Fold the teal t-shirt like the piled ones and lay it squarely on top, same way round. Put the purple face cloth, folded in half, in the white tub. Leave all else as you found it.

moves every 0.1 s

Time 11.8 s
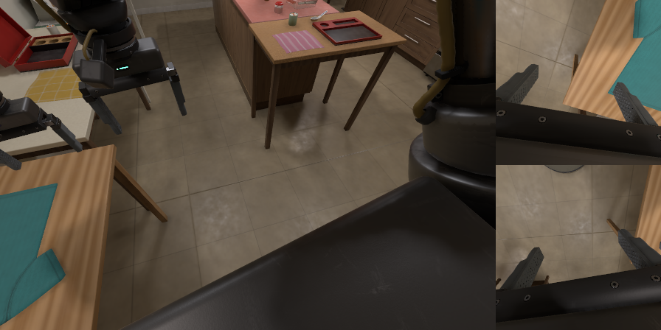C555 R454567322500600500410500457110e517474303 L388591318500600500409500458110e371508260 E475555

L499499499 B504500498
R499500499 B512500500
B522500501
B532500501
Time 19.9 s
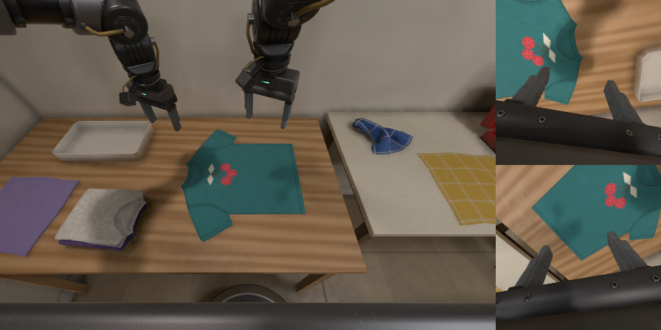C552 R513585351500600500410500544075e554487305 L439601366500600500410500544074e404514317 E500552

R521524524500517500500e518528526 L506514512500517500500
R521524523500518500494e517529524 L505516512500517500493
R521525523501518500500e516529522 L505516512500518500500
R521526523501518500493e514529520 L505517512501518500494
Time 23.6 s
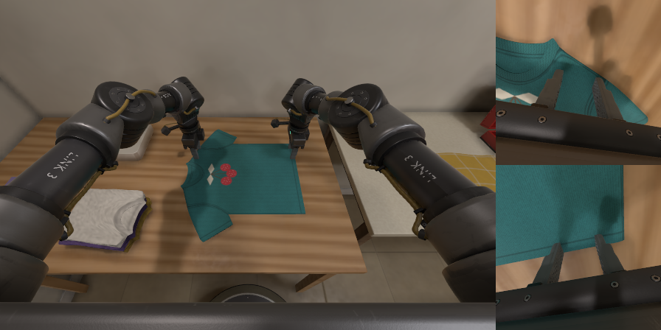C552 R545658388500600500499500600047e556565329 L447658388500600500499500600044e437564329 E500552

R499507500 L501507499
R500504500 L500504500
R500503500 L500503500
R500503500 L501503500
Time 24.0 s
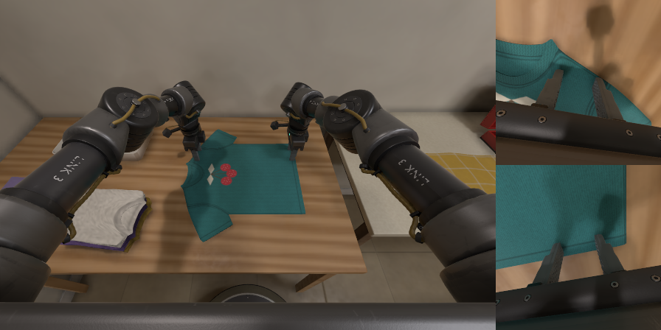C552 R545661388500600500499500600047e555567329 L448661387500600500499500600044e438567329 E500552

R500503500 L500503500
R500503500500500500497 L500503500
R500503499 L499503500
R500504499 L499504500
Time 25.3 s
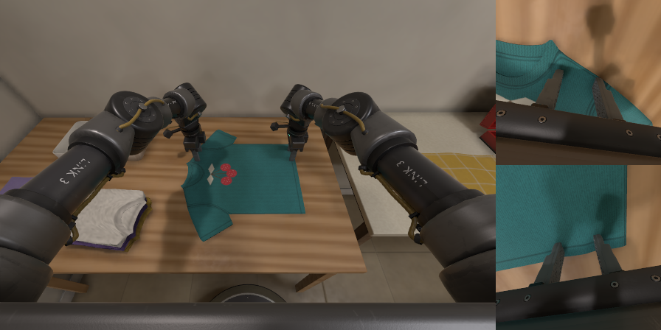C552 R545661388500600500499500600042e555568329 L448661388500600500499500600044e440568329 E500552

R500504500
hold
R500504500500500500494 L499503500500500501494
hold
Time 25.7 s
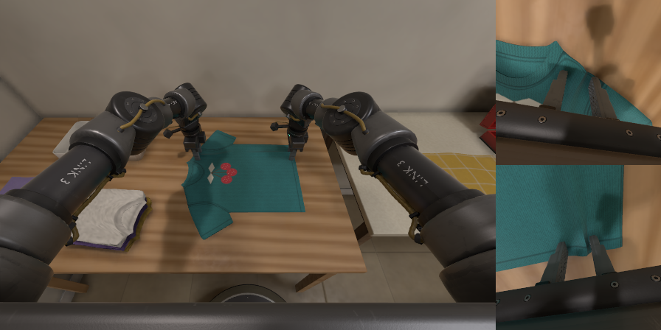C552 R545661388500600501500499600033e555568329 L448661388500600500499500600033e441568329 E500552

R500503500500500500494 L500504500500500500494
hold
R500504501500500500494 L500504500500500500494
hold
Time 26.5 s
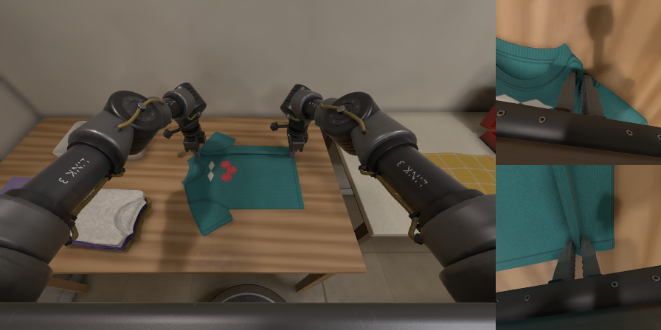C552 R545661389500600500500500600011e555568329 L448661388500600500499500600011e440568329 E500552

R500504500500500500496 L500504500500500500497
hold
L500504500499500500495
hold
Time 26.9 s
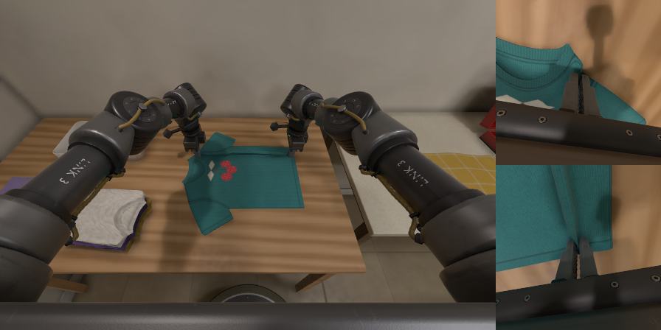C552 R545661389500600501500499600006e555568329 L448661388500600500499500600004e440568329 E500552

hold
hold
R501503500
hold
R500504500
L500503500
hold
L500504500
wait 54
R500501501
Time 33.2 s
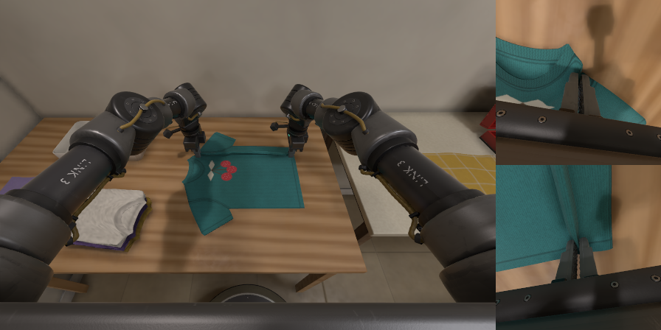C552 R545661389500600501500499600006e555568329 L448661388500600500499500600004e440569329 E500552

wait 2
L500504500
hold
R500501500500500500508
hold
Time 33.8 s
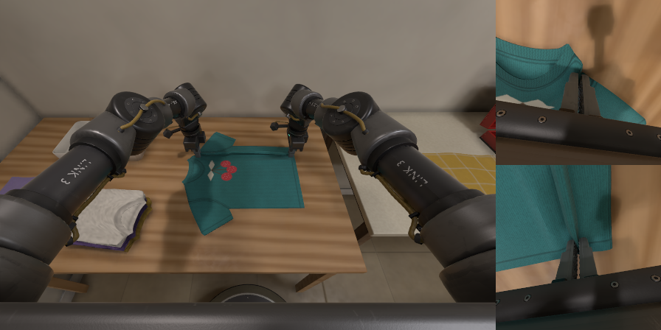C552 R545661389500600501500499600005e555568329 L448661388500600500499500600004e441569329 E500552

hold
hold
R500501501500500500493
R500501501500500500493
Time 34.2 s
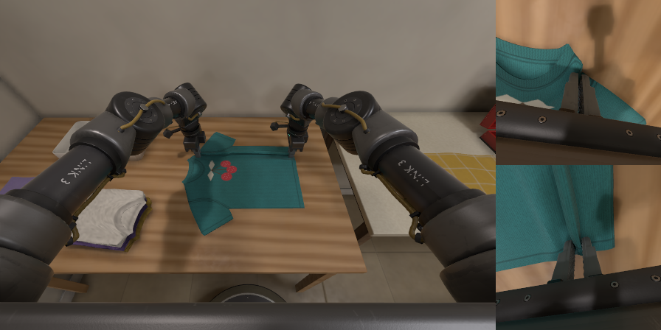C552 R545661389500600501500499600006e555568329 L448661388500600500499500600004e441569329 E500552

R500502501500500500494
hold
hold
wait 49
R500501500499500500500 L500502500501501500500
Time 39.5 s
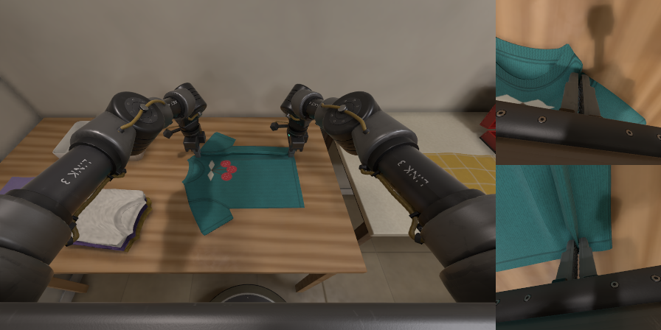C552 R545661389500600501500499600005e555568329 L448661388500600500499500600004e441569329 E500552

R501500500 L500500500
R500497500 L500497500
R501493500 L500492500501500501500
R501489499501500500500 L500489500
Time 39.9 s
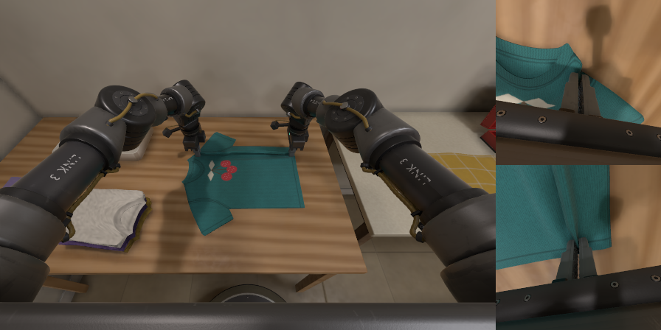C552 R545660388500600500500500600005e555567329 L448659387499600501500499600004e437566329 E500552

R501487500502500500500 L500486500501500500500
R500486500 L500486500501500500500
R500486500501500500500 L499486500502500500500
R499487500501500500500 L500487500
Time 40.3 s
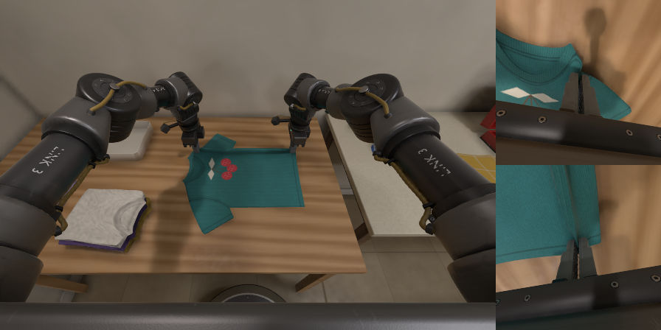C552 R545654388500600502500498600005e561560330 L447654388499600504500496600004e433560330 E500552

R500488500501500500500 L500487500501500500500
R500488500501500500500 L501488500501500500500
R501489499501500500500 L500490500
R501492500501500500500 L499492500501500500500
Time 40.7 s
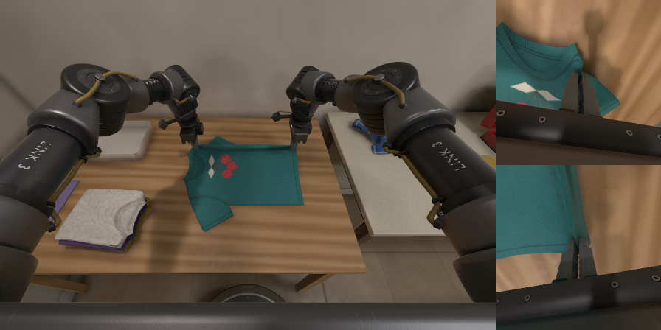C552 R545649388500600504500496600005e564555331 L448649388499600505500495600004e429556330 E500552

R500495500 L500495500
L500497500
hold
hold
hold
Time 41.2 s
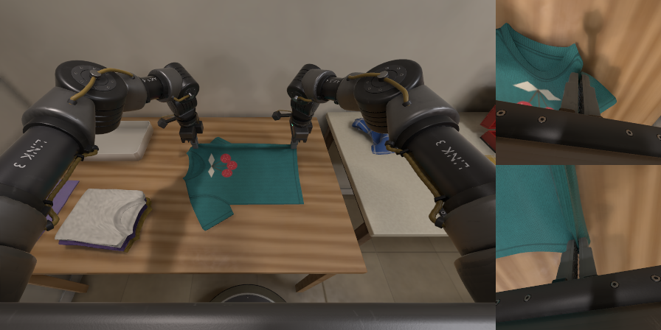C552 R545648388500600504500496600005e565554331 L448648388499600505500495600004e428554330 E500552

hold
hold
R500497500501500499500 L500498500501500499500
R500493500502500499500 L500494500
R500490500503500500500 L499490500501500499500
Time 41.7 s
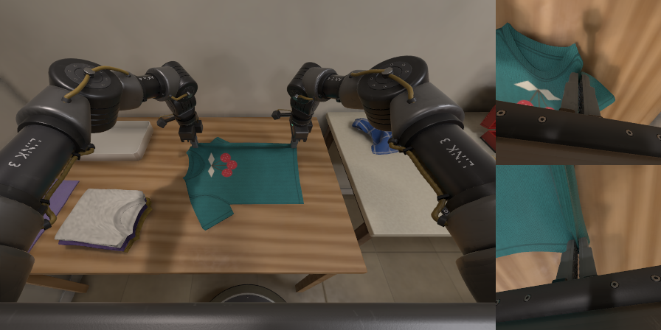C552 R545646388501600506499494600005e566553331 L448646388500600506500494600004e427554330 E500552

R500489499 L500488499501500500500
R501487500502500500500 L500486500502500500500
R501484501 L500485500502500500500
R501482501502500500500 L499483501502500500500
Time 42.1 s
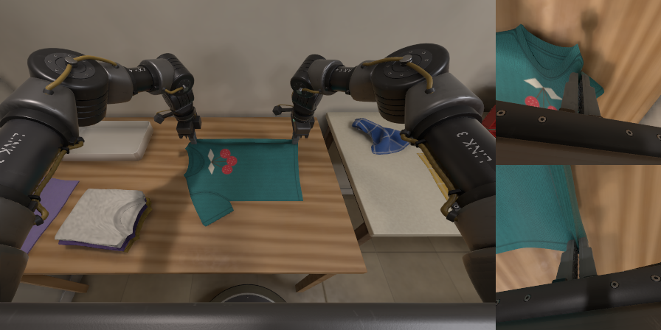C552 R545641388500600509499491600005e570548331 L448640388500600509500491600004e423549330 E500552

R499481500502500500500 L500481501502500500500
R500479500502500500500 L500479500502500500500
R501478500503500500500 L500477500503500500500
R501476500503500500500 L500476500503500500500
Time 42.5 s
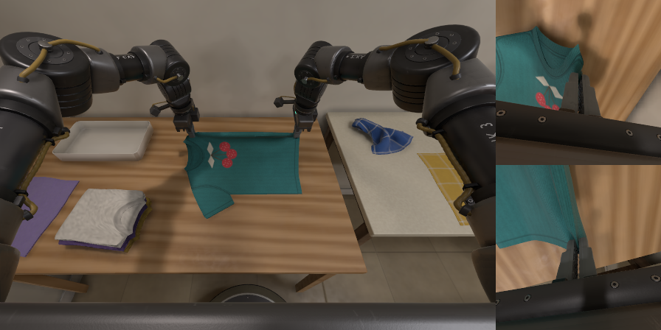C552 R545632389500599513499487599005e574541330 L448632388500599512500488599004e420543329 E500552

R500475500503500500500 L500475500503500500500
R500474501503500500500 L500474501503500500500
R500474500503500500500 L500474501503500500500
R500472500503500500500 L500473500503500500500e494478495
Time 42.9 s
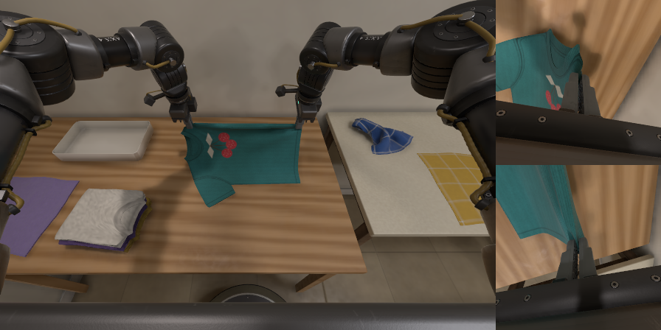C552 R545621389500598517499483598005e577534328 L448621389500599517500483599004e416536327 E500552

R500472501503500500500 L499472500503500500500e494479495
R500471501503500500500 L500471500504500500500e494481495
R500471500503500500500 L500471501504500500500
R500471500503500500500 L500472501503500500500
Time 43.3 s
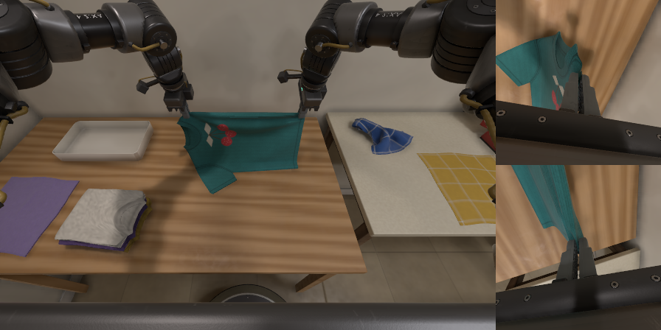C552 R545608389500598522499478598005e580526326 L448608389500598522500478598004e413528325 E500552

R500471501504500500500 L500472501503500500500
R501472501504500500500 L500472500504500500500
R501472500503500500500 L500471500504500500500
R500472500503500500500 L500472500503500500500
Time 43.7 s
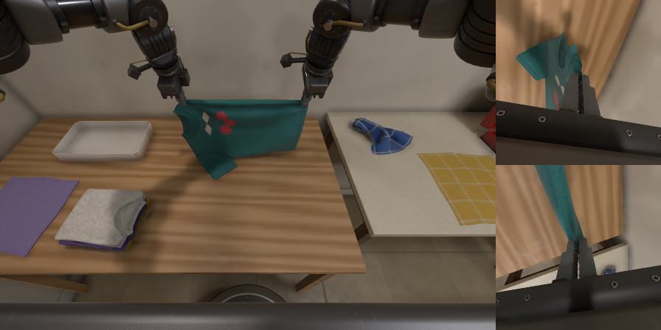C552 R545597390500596527499473596005e582518323 L448597389501596527500473596004e411521322 E500552

R499473500503500499500 L499473501503500500500
R500474501503500499500 L499474501503500500500
R500475501503500500500 L499475501503500501500
R500476501503500500500 L500476500503500501500
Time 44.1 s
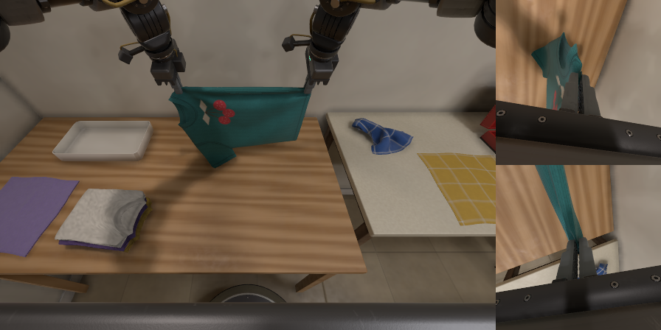C552 R545586390500595531499469595005e583512321 L447586389500595531500469595004e411515320 E500552

R501476501503500500500 L501476500503500500500
R501478500502500500500 L500479500503500500500e500485493
R500480500502500500500 L500480501503500500500e502483492
R499482500502500500500 L500482500502500500500e503483492
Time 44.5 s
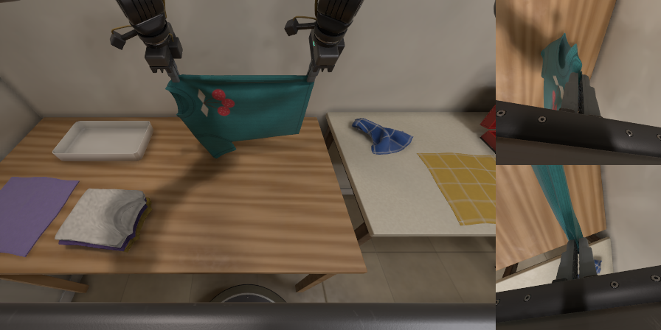C552 R545577390500594535499465594005e583507318 L448577390500594535500465594004e411509317 E500552

R500483500502500500500 L500483500502500500500e502486493
R500486500502500500500 L500485500502500500500
R500488500502500500500 L500488501502500500500
R500490501 L500490501
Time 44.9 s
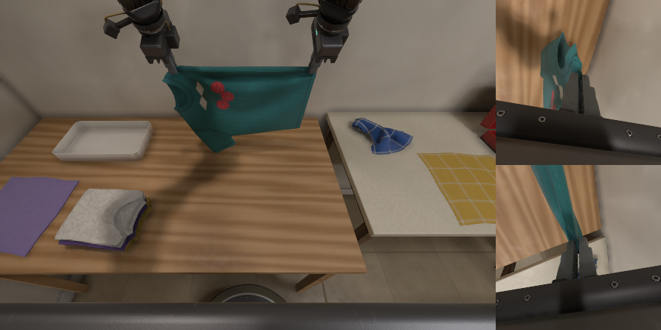C552 R545571390500593537499463593005e583504316 L447571390500593537500463593004e411504315 E500552

R501493500501500500500 L500493500501500500500
R501496500 L500496500
hold
hold
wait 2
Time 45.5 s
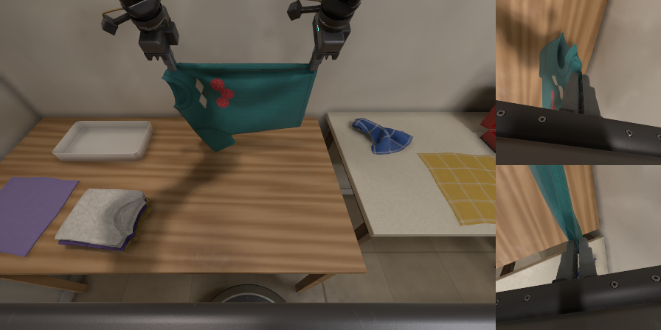C552 R545569390500593538499462593005e583503316 L448570390500593538500462593004e412503314 E500552

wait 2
R499501502 L499499502
R498501505 L497499505501499500500
R496501509502500500500 L496500508502499500500
R495501512503500500500 L495501511503500501500
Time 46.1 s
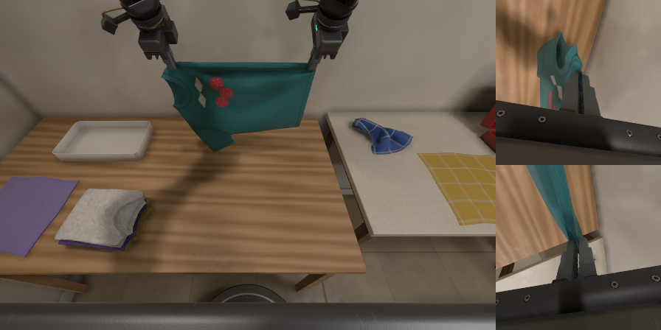C552 R544570392500592539499461592005e581504317 L447569392500592539499461592004e412504315 E500552

R494501514503500500500 L494501515503500501500
R493501516503500500500 L493501517504500500500
R493501517504500500500 L493501517504500500500
R493501516504500500500 L492501516504500500500
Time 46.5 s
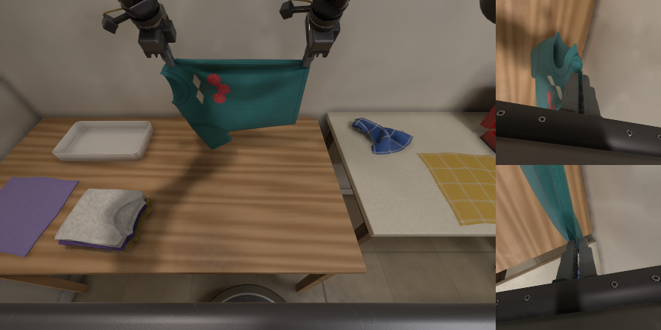C552 R542570399500590543499457590005e576506319 L444570398499590543499457590004e413506316 E500552

R493501515503500500500 L493501515504500500500
R495500513503500500500 L494501513503500500500
R496500510 L496500510502500500500
R497501506502500500500 L498500506502500500500
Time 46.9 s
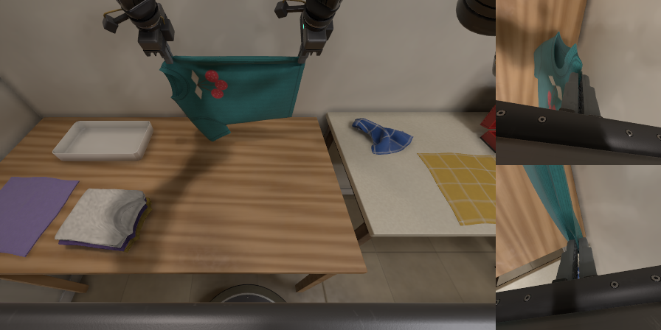C552 R539571405500589546499454589005e572508320 L442571404500589546499454589004e413508317 E500552

R499503499 L499502499
R500505492 L499505492500500500500
R500507488499500500500 L500508488
R500509486 L500509486499500500500
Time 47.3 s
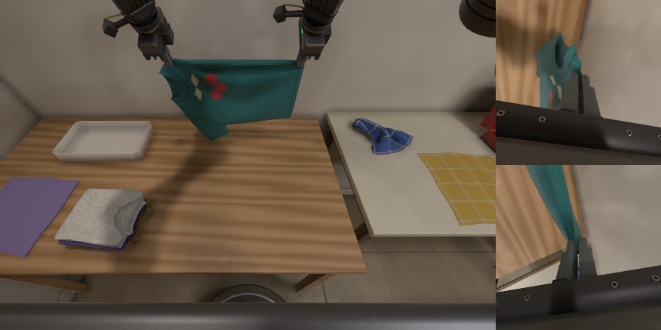C552 R539573403500589547499453589005e574508320 L441573402500588547500453588004e410509317 E500552

R501511485 L500511485
R501512485499500500500 L500512485499500500500
R500513484498500500500 L500512484498500500500e490500496
R500514482 L500513482e489500496
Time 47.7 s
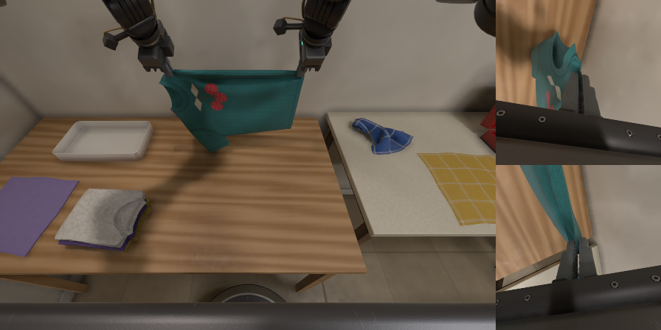C552 R539578396500589545500455589005e579509320 L441578396500589545499455589004e405509315 E500552

R500515481498500500500 L500514481499500500500e488502497
R501515481 L500515480498500500500e488504497
R500516480498500500500 L500517480e489505498
R500517479498500500500 L500518479498500500500
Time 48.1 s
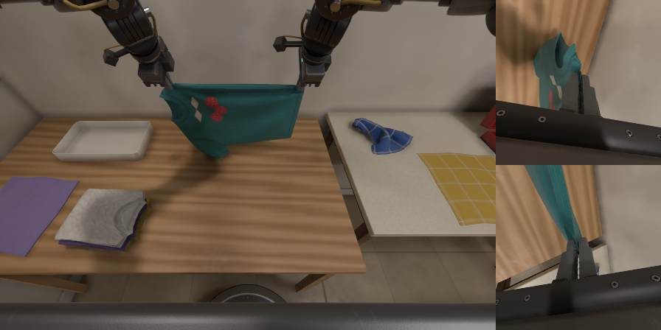C552 R539585388500590543500457590005e585511320 L441584387499590543499457590004e400511314 E500552

R500518478498500500500 L500518478498500500500
R501519477498500500500 L499519477498500500500
R501520477498500500500 L500520477498500500500
R500520476497500500500 L500520477498500500500
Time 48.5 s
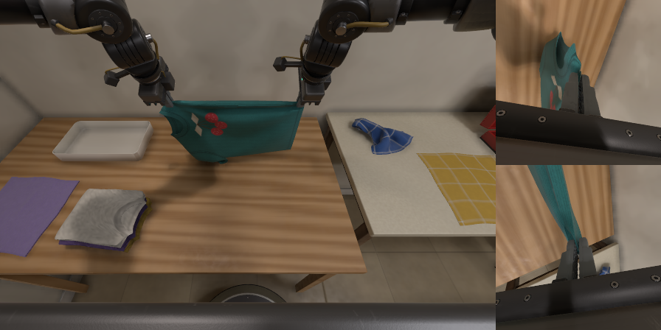C552 R539593379500591541499459591005e589513320 L441593378499591541499459591004e395514313 E500552

R500521476 L500521476497500500500
R500521476498500500500 L500521476
R500522476498500500500 L500521475498500500500e493506499
R500521475 L500522475e494506499
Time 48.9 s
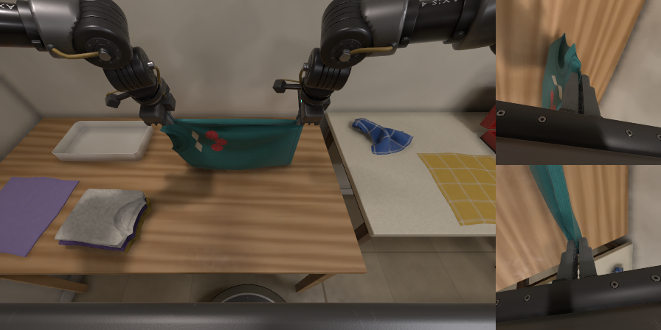C552 R539602369500592538500462592005e592517320 L441602368500592538499462592004e392518313 E500552

R501523474498500499500 L500522474498500500500
R501523474 L500523474
R500523475498500500500 L500523475
R500523474 L500523475499500500500
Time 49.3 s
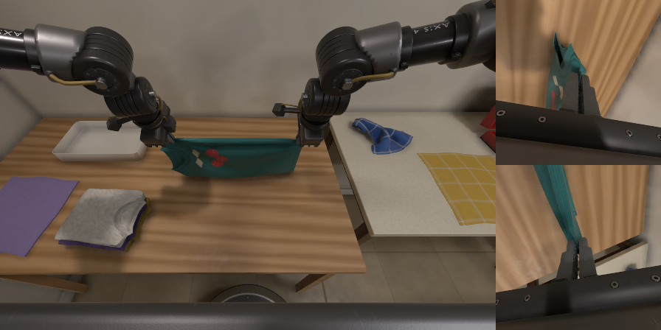C552 R539611358500593536499464593005e593522322 L441611357500593537499463593004e390522313 E500552

R500523474 L500523474498500500500
R500523474499500500500 L500523474
R500523475 L500523475
R500523474499500500500 L500523474499500500500e503512505
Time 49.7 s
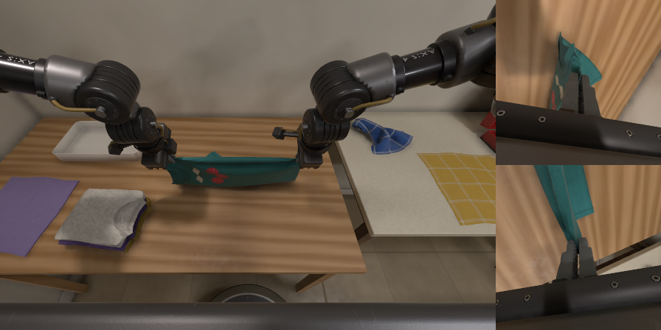C552 R539621347500594535500465594005e592527324 L441621346500594535499465594004e389528315 E500552

R500523474499500500500 L500523474e503511505
R501522475 L500522475
R501522475 L500522475
R500522476 L500522476
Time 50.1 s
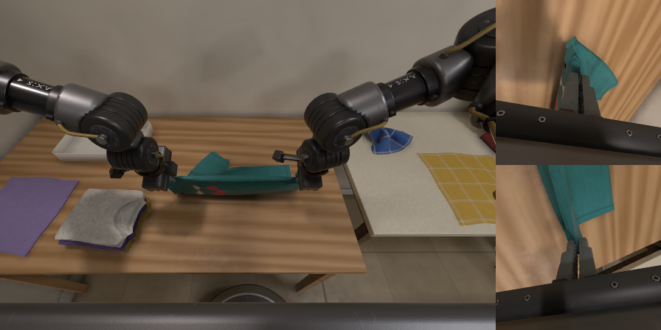C552 R539631336500594534500466594005e589534326 L441631336500594535499465594004e390533317 E500552

R500522476e485515506 L500522476
R500521477 L500521477
R500520477 L500520477
R500520477 L500520477
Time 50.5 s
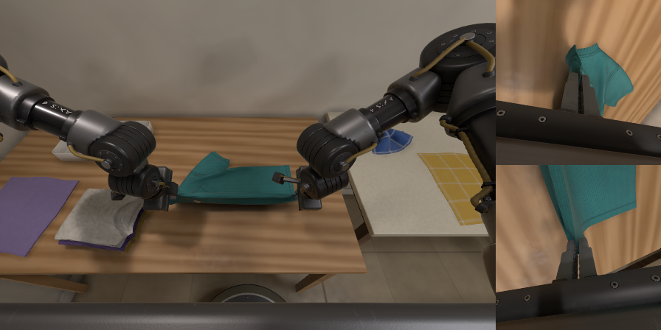C552 R539640326500594534500466594005e583541329 L442640326500594535499465594004e394541320 E500552

R500519478 L500519478
R500518478 L500518478
R500517480e475512504 L500517479
R501516480e471507502 L500516480
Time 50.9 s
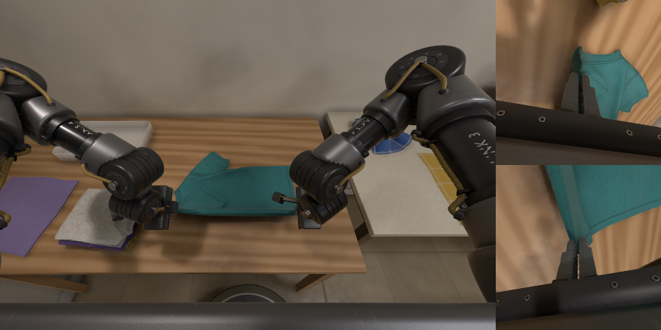C552 R539648317500594534500466594005e574549330 L442648316500594535499465594004e399550323 E500552

R500515481e471509503 L500515481
R500513482 L500513482
R500513483 L500512483e519515507
R501512484 L500512484e520515506
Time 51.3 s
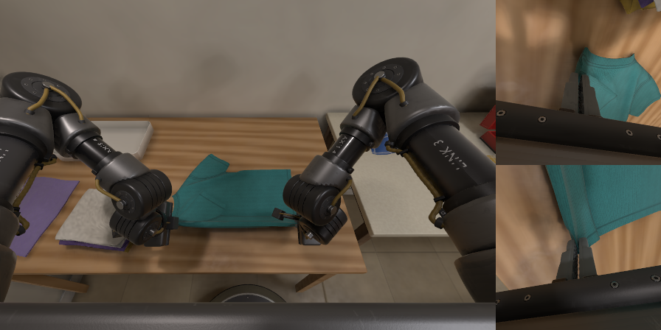C552 R539654310500594534500466594005e563555331 L442654309500594535499465594004e407558326 E500552

R501511485 L500511486e521514506
R500510486e474510498 L500510486e523514506
R499508488e472505497 L500509488e525510506
R499506490e474504497 L500507489e525506505
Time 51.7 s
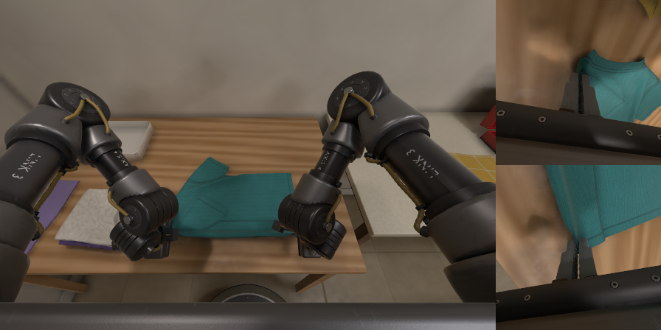C552 R539658304500594534500466594005e553559330 L442658303500594535499465594004e416563328 E500552

R500504493e485503498 L500504494e516503504
Re494501499 Le506501502
hold
hold
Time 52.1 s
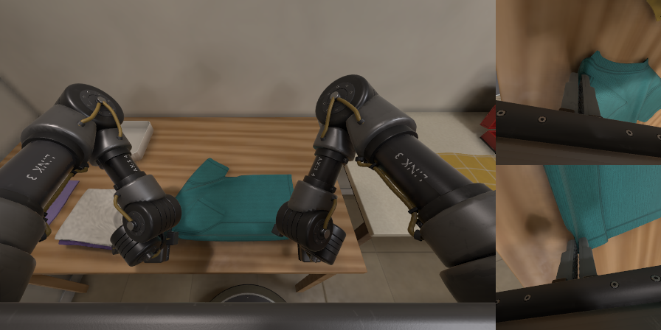C552 R539659302500594534500466594005e549560329 L442659302500594535499465594004e420564328 E500552

R500500500
R500500500500500500513 L500500499500500500515
R501499500 L500499499
R501498500500499500529 L500498500499501500525
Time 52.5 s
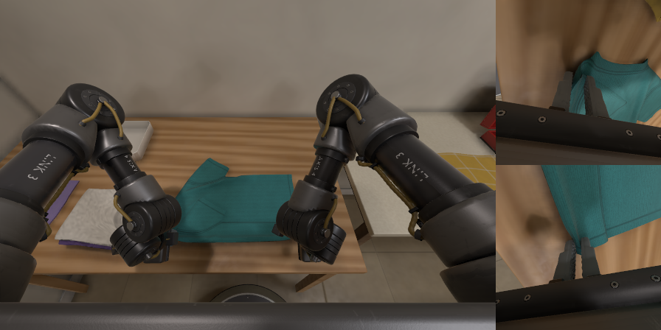C552 R540659302500594534500466594017e549560329 L442659301500594534499466594026e421564328 E500552

R500497499499499500500 L500497500
R500495499498500500500 L499496499498500500500e493490500
R501493499497501500500 L500493499497500500500e495480501
R501491499495500500500 L501490499495500500500e495469502
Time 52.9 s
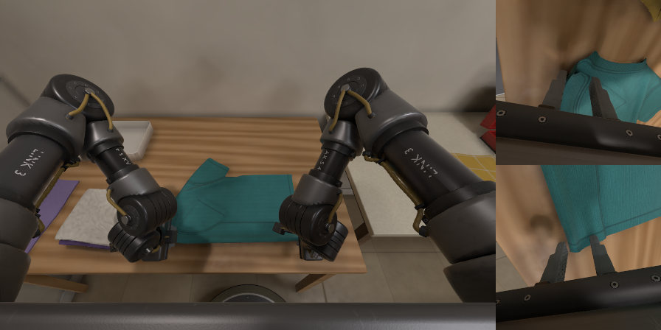C552 R540657302500595531499469595034e553557330 L442657301500595531500469595034e418560328 E500552

R500488499494500500500 L501488499494500500500e499459501
R500486499493500500500 L500486500493500500500e494457499
R500483500493500500500 L501483502493500500500e487459495
R500483502493500500500 L501483502492500500500e486467494
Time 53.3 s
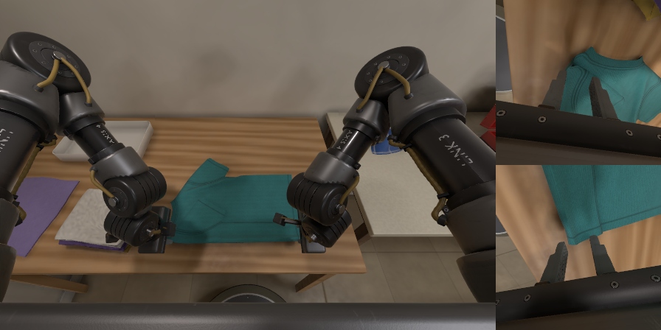C552 R540650302500598522499478598034e564549331 L442651302500598522500478598034e416543328 E500552

R499488502 L500488502e489477495
R500496501 Le496491498
L500500500
hold
